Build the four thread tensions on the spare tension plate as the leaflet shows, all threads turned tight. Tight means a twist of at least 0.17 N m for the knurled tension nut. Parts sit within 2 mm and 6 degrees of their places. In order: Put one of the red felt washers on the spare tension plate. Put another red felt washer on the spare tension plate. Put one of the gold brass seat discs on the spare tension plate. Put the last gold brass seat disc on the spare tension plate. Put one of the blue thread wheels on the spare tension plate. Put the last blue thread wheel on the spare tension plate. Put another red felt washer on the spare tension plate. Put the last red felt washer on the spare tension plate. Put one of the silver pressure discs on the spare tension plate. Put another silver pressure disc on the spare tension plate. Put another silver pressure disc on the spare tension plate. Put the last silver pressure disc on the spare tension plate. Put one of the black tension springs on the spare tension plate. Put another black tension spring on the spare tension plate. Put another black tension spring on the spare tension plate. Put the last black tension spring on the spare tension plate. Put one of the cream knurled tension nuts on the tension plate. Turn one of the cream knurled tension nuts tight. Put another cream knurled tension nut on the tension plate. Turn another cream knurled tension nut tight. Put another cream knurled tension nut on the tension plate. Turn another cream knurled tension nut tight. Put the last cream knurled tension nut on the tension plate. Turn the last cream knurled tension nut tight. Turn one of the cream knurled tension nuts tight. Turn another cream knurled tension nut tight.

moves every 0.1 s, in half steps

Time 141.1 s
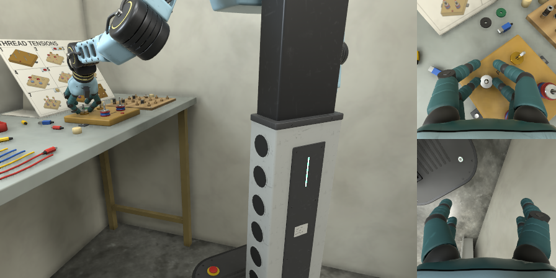C519 R586641507492598520501480598112t519434631i519566631m481566631r481434631e594512486 L390551484464577554583500555019t519518631i519483631m481482632r481518631e462496400

Lt500505500i500494500m500501498r500499498
Lt500507500i500492500m500498498r500502498
L502496501m500497498r500503499
Lm500496499r500504500
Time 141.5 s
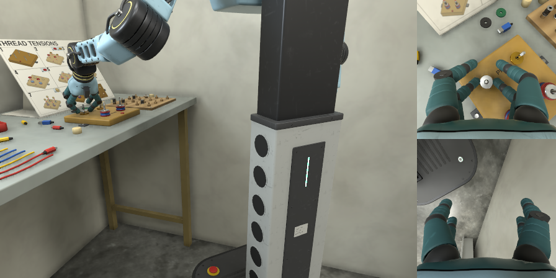C519 R586641507492598520501480598112t519434631i519566631m481566631r481434631e594512486 L390551484464577554583500555032t519524631i519476631m481480630r481520630e462496400

L500492500i500499500m500496500r500504501
L500474500m500496501r500504501
L503450503
L510426519
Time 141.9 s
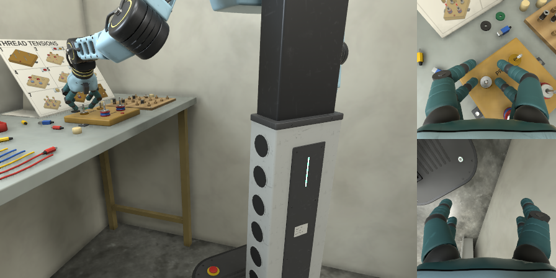C519 R586641507492598520501480598112t519434631i519566631m481566631r481434631e594512486 L390547484464577554583500555034t519525631i519475631m481476631r481524631e462496399

L517416543
L530430583500504500500
L544454618500510500500e455522555
L550474640500516500500
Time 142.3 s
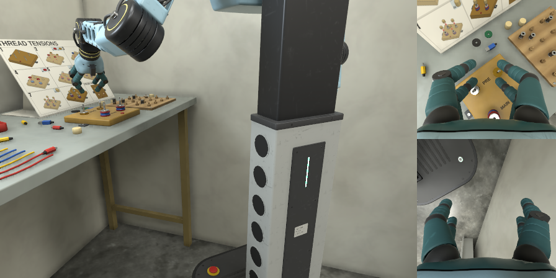C519 R586641507492598520501480598112t519434631i519566631m481566631r481434631e594512486 L394535496466577554584500554034t519525631i519475631m481475631r481525631e457498404

L554484646500520500500
L556492647500524500500
L556496647503528499500
L556502647503530499500
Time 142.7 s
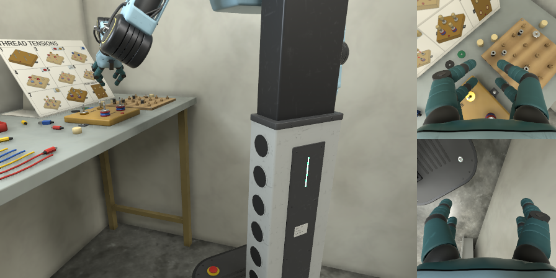C519 R586641507492598520501480598112t519434631i519566631m481566631r481434631e594512486 L404533522473577558591501542034t519525631i519475631m481475631r481525631e449502421

L556506647503530499500
L558512648500530500500
L556516647502530501500
L557522645502528501500
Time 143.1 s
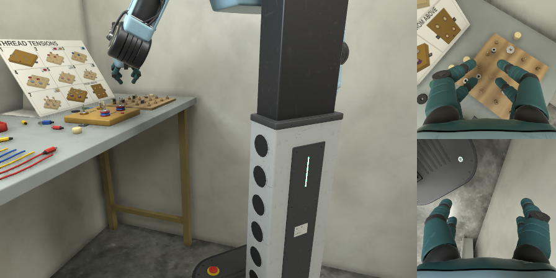C519 R586641507492598520501480598112t519434631i519566631m481566631r481434631e594512486 L413535548483577561597500526034t519525631i519475631m481475631r481525631e446504442

L555528638503526499500
L549536620503522499500
L541542598502518501500
L528546565
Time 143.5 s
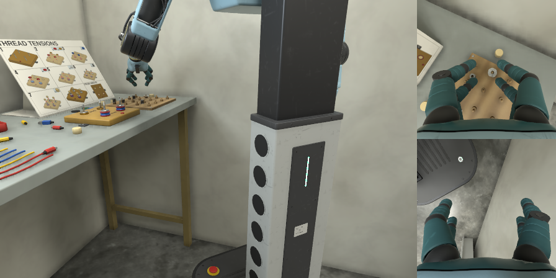C519 R586641507492598520501480598112t519434631i519566631m481566631r481434631e594512486 L422541571492577563599500512034t519525631i519475631m481475631r481525631e448501462

L518542537
L511530515
hold
hold
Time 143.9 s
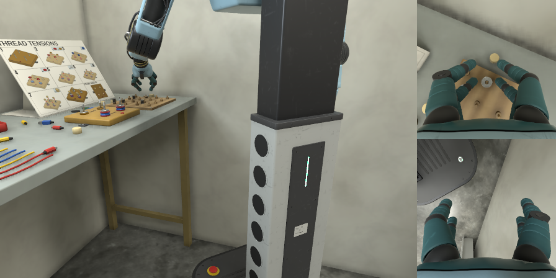C519 R586641507492598520501480598112t519434631i519566631m481566631r481434631e594512486 L424547576493577564599500510034t519525631i519475631m481475631r481525631e450500467

L501500498
hold
hold
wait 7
L501514496
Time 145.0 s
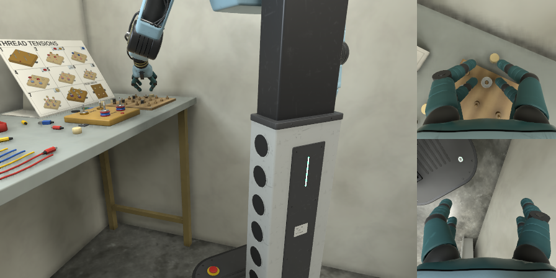C519 R586641507492598520501480598112t519434631i519566631m481566631r481434631e594512486 L424547576493577564599500510034t519525631i519475631m481475631r481525631e450500467

L501528496
L501538496
L501532498
L501520496
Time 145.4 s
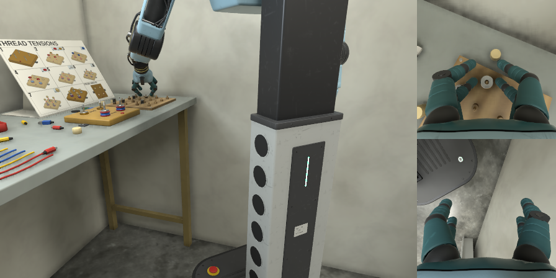C519 R586641507492598520501480598112t519434631i519566631m481566631r481434631e594512486 L424553575493577564599500510034t519525631i519475631m481475631r481525631e451500468

hold
hold
hold
Lt500495500i500505500m500504500r500495500
L500500500
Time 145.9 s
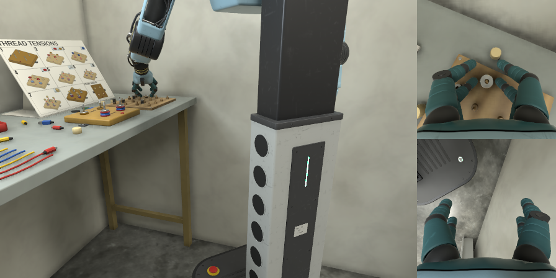C519 R586641507492598520501480598112t519434631i519566631m481566631r481434631e594512486 L424554575493577564599500510032t519524631i519476631m481476631r481524631e451500468

Lt500495500i500505500m500504500
Lt500499500i500501500m500502500r500499500
L501500498t500496499i500506498m500505499r500495499
Lt500495498i500508497m500507498r500492498
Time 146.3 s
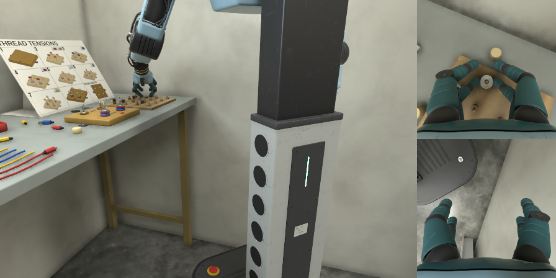C519 R586641507492598520501480598112t519434631i519566631m481566631r481434631e594512486 L424554575493577564599500510023t519519631i519481631m481480631r481520631e451500468

Lt500495498i500508498
Lt500497499m500506498r500493498
L501498498
L501492498
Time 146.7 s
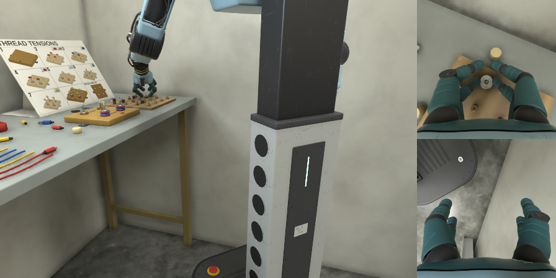C519 R586641507492598520501480598112t519434631i519566631m481566631r481434631e594512486 L424554575493577564599500510010t519514629i519488629m481482630r481518630e451500468

L501484498t500504502i500494502m500500501r500500501
L501470498
L500454496m500501501
L494436478r500498500
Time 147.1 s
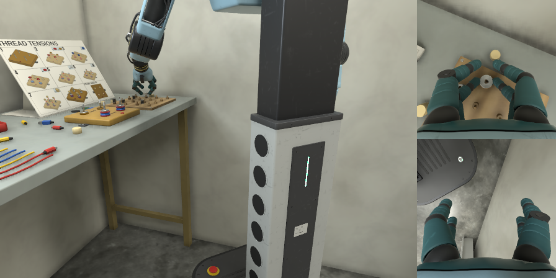C519 R586641507492598520501480598112t519434631i519566631m481566631r481434631e594512486 L424550575493577564599500510018t519518631i519483631m481481631r481519632e451500467

L484424453501498498500e472504450
L471428420501492498500m500502500
L462440390500486500500
L454456372500480500500r500498499
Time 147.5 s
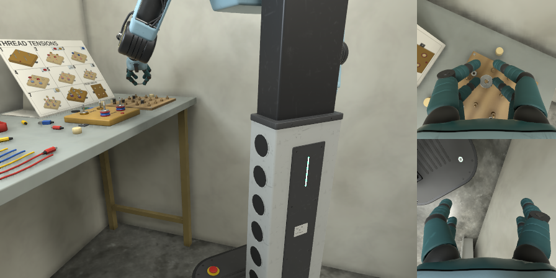C519 R586641507492598520501480598112t519434631i519566631m481566631r481434631e594512486 L420538563491576564599500515019t519518631i519483631m481481632r481519632e446502455

L451468362500476500500
L449478362498472499500m500503499r500497499
L448486359498470499500
L448494359498468499500
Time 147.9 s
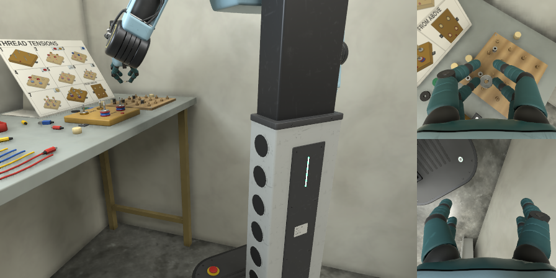C519 R586641507492598520501480598112t519434631i519566631m481566631r481434631e594512486 L410533539481576562595500530020t519518631i519482631m481481632r481519631e446503434

L448500359500468500500
L449508362499470502500m500503499r500497499
L451516367499472502500
L459530385497474501500e538486427
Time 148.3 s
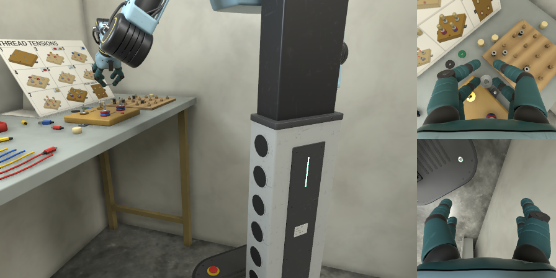C519 R586641507492598520501480598112t519434631i519566631m481566631r481434631e594512486 L401534515470576558589500546020t519518631i519482631m481481632r481519631e451501416

L469540410498478499500m500503498
L482546448r500496499
L492544476498492499500
L498532493m500504499
